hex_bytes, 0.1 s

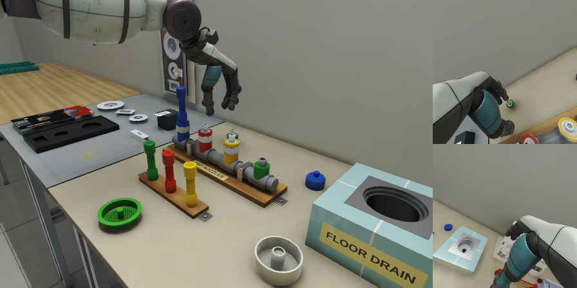R 310 24 227, 0 100 0, 77 0 64, 119, tips 21 -14 152, 30 130 154, 6 130 155. L 9 237 729, -1 100 -1, -66 -1 -75, 52, tips 21 -22 153, 34 -94 155, 9 -94 154. Base. Camera 379, 0 43 90, 100 0 0

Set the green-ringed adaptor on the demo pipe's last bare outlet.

8008008008008008000008008008008008008008008008007EC73E8428097FA71F8B8800800800800800800800800800800800800
